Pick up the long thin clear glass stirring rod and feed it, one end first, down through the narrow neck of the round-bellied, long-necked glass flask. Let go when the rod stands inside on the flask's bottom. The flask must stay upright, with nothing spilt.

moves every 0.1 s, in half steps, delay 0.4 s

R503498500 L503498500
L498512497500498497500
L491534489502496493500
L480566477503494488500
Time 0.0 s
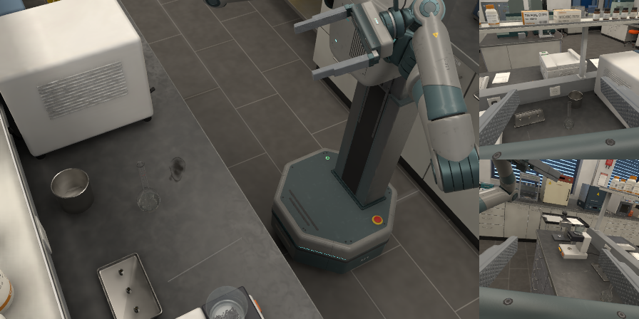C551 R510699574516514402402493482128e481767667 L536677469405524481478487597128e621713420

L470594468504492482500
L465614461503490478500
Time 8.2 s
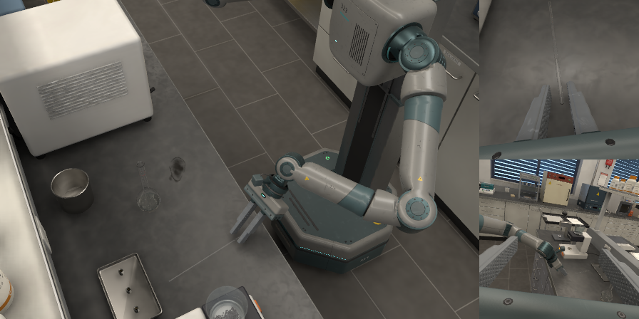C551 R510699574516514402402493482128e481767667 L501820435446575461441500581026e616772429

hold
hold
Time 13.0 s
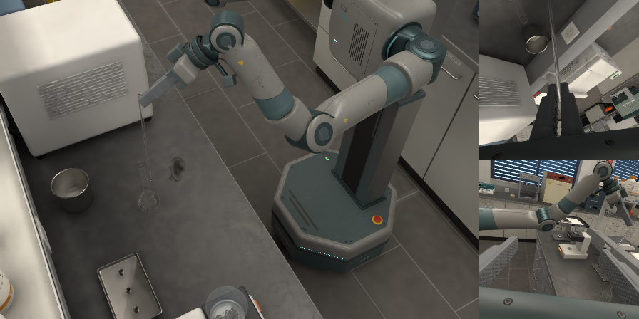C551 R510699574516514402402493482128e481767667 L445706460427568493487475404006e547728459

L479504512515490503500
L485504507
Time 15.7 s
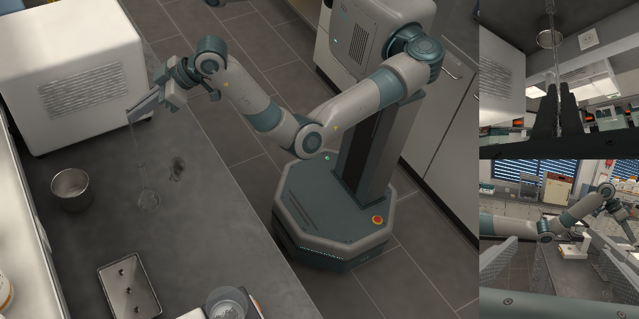C551 R510699574516514402402493482128e481767667 L436725464425567497504500400006e543741465

L504602499
L504588499
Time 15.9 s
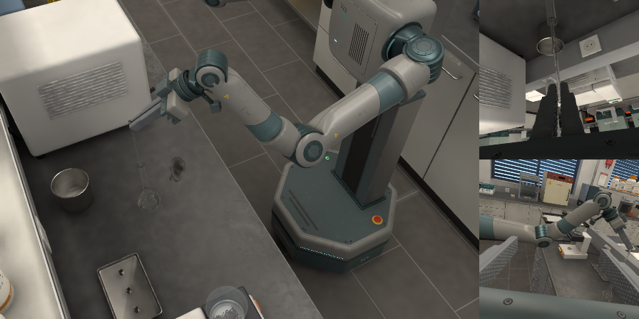C551 R510700574516514402402493482128e481767667 L436735464425567497504500400006e545749465

L504568499
L503550500
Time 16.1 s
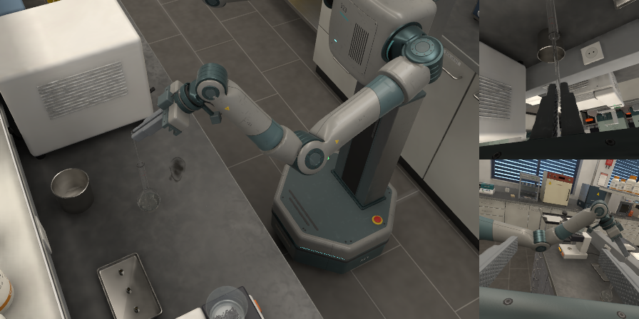C551 R510699574516514402402493482128e481767667 L436745464425567497504500400006e547757464

L503536500
L504526499
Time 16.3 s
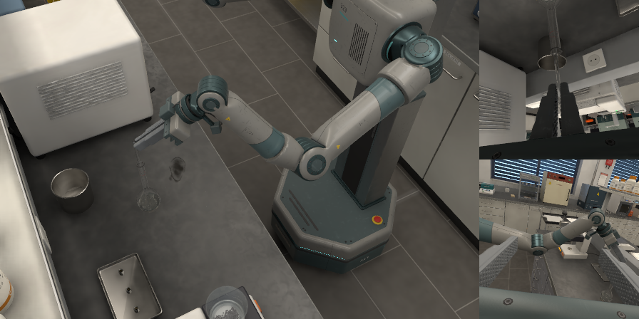C551 R510699574516514402402493482128e481767667 L436754464425567497504500400006e549763465

L504520499
L504512499
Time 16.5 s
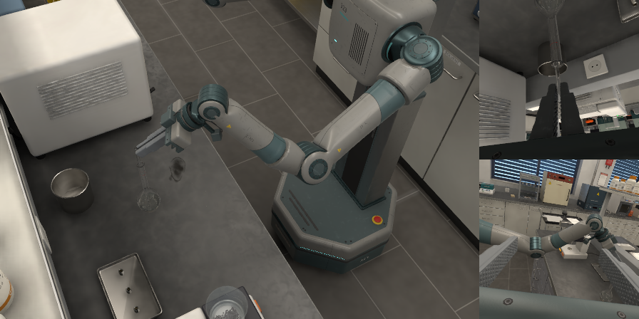C551 R510699574516514402402493482128e481767667 L436759464426567497504500400006e551768465

hold
L503502500
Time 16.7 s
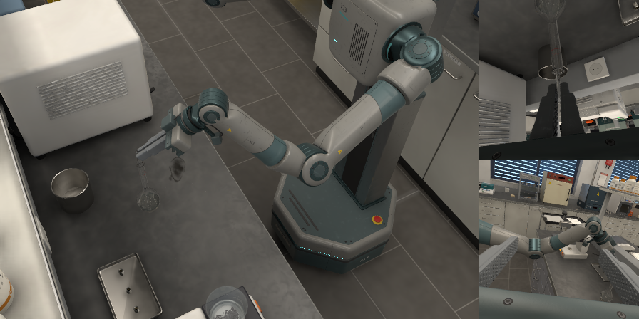C551 R510699574516514402402493482128e481767667 L436763464426567497504500400006e552770465

hold
hold
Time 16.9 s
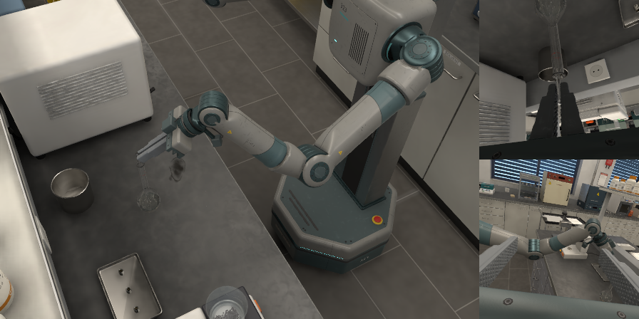C551 R510700574516514402402493482128e481767667 L436764464426567497504500400006e553772465

L502502499502500499539
hold
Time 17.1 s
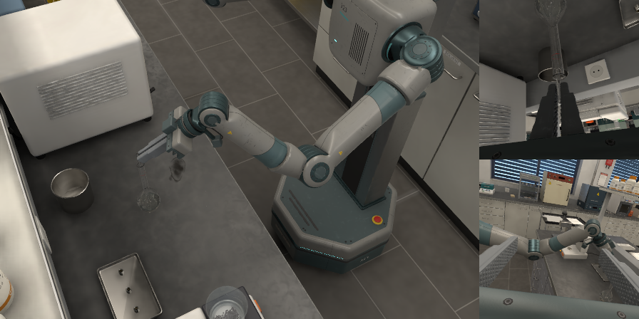C551 R510699574516514402402493482128e481767667 L436765464425566497504500400006e553772465

hold
hold
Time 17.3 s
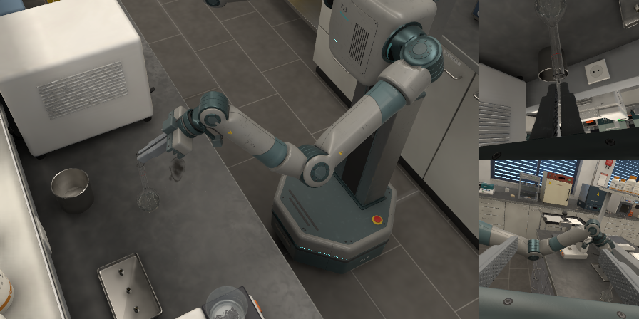C551 R510699574516514402402493482128e481767667 L436765464425566497504500400006e553772465

hold
hold
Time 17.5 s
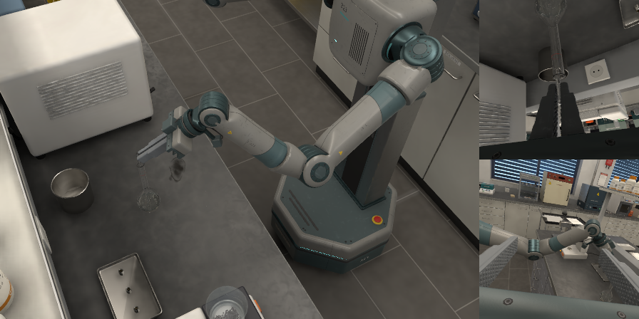C551 R510699574516514402402493482128e481767667 L436765464426567497504500400020e553772465

L510492500
L520484500
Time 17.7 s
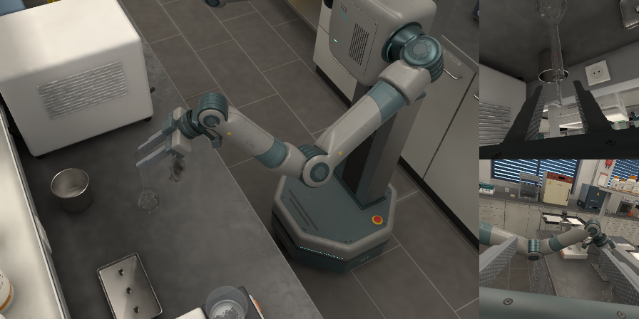C551 R510700574516514402402493482128e481767667 L435765464426567497504501400045e553772466

L534468499
L548452500
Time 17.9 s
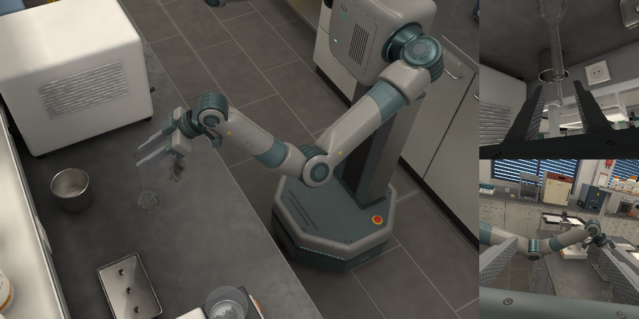C551 R510699574516514402402493482128e481767667 L436765464426567497504501400045e553772466

L561434501
L571418501
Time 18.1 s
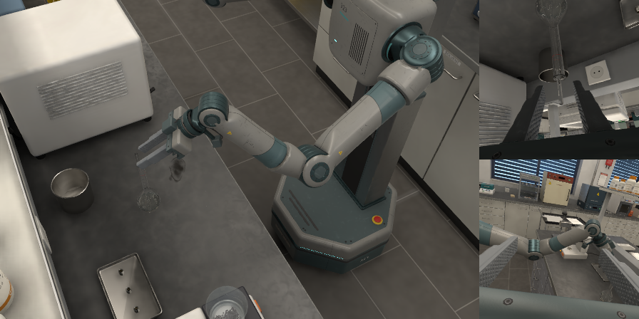C551 R510699574516514402402493482128e481767667 L436765464426567497504501400045e553772465

L571410501
L566412500
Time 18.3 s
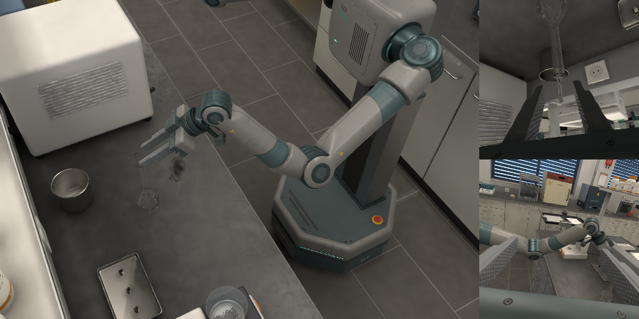C551 R510700574516514402402493482128e481767667 L439762464426567497504501400045e554772465

L554424501
L541440501
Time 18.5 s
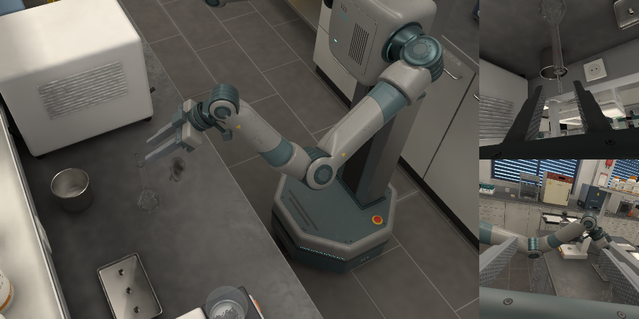C551 R510699574517514402402493482128e481767667 L444757465426567497504501400045e555771463

L528458501
hold
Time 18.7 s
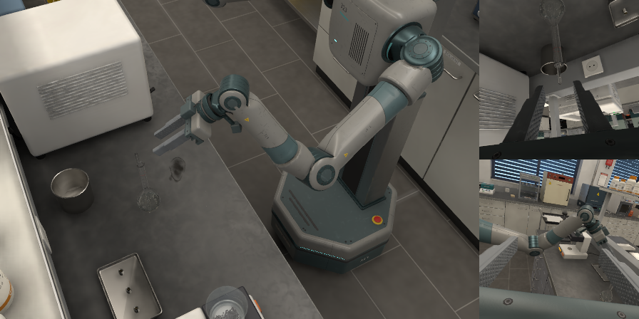C551 R510699574517514402402493482128e481767667 L450749465425567497504501400045e555769460

hold
L504496499
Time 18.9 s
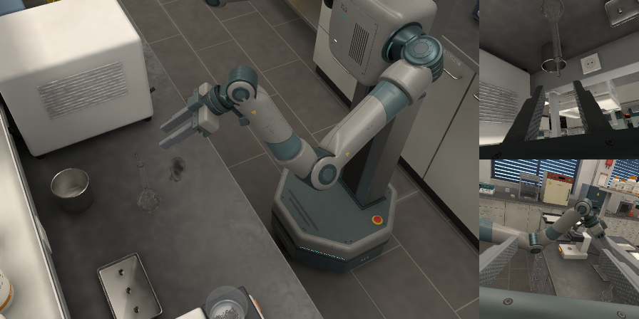C551 R510699574516514402402493482128e481767667 L454743465425567497504501400045e555766459

hold
hold
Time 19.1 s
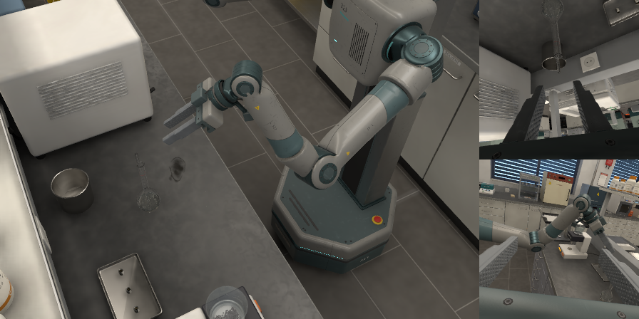C551 R510699574516514402402493482128e481767667 L456740465426567497504501400045e555764458

hold
hold
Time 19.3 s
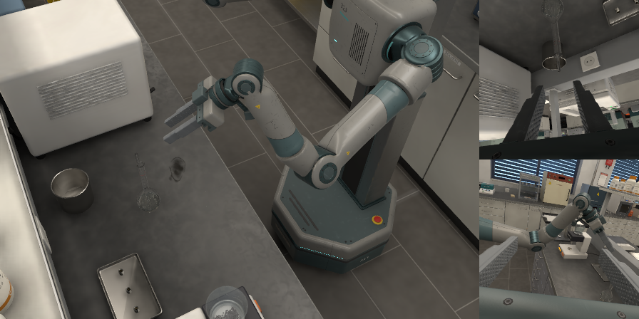C551 R510700574516514402402493482128e481767667 L456739465426567497504501400045e555763457

hold
hold
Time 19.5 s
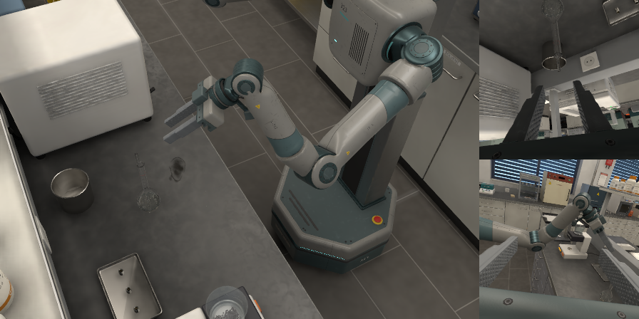C551 R510699574516514402402493482128e481767667 L456739465426567497504501400045e555763457

hold
hold
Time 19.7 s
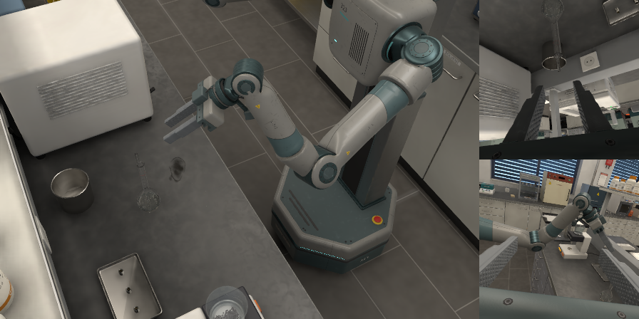C551 R510699574516514402402493482128e481767667 L456739465426567497504501400045e555763457

hold
hold
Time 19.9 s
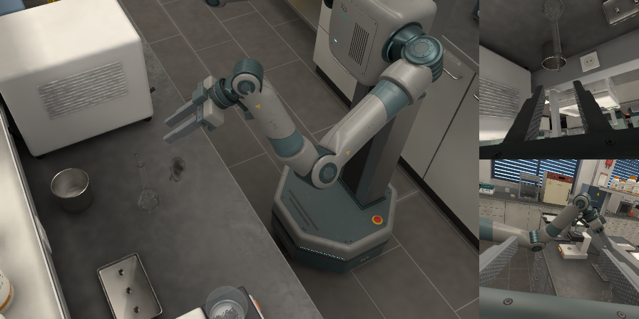C551 R510699574516514402402493482128e481767667 L456739465426567497504501400045e555763457

hold
hold
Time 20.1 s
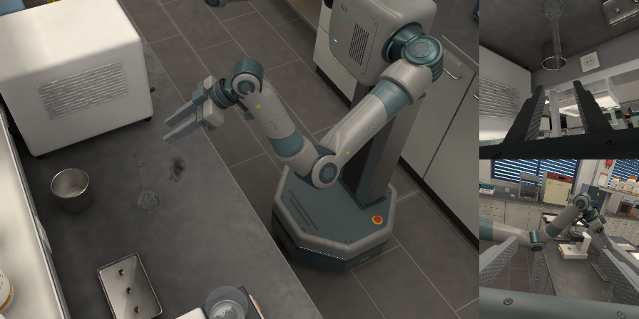C551 R510699574516514402402493482128e481767667 L456739465426567497504501400045e555763457

hold
hold
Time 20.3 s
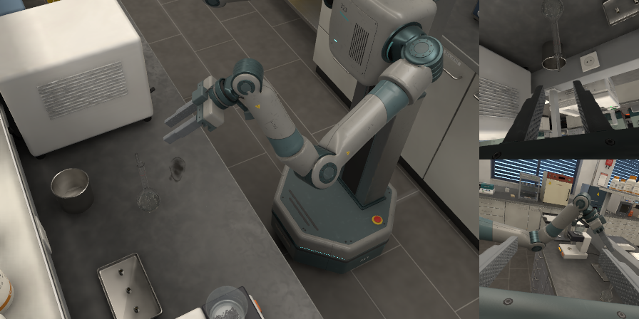C551 R510699574516514402402493482128e481767667 L456739465426567497504501400045e555763457

hold
hold
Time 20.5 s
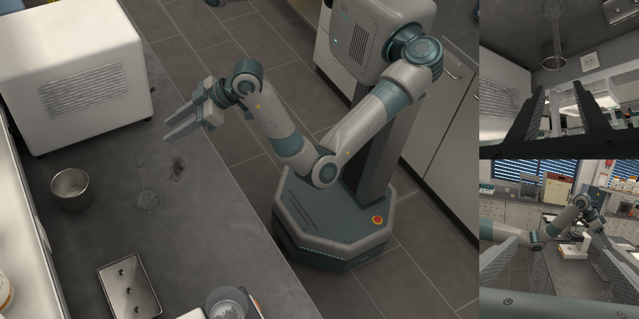C551 R510699574516514402402493482128e481767667 L456739465426567497504501400045e555763457

hold
hold
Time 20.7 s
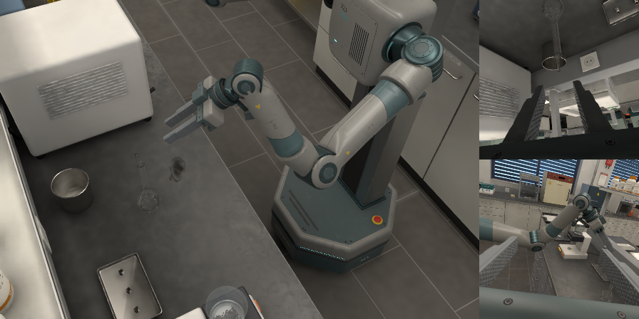C551 R510699574516514402402493482128e481767667 L456739465426567497504501400045e555763457

done
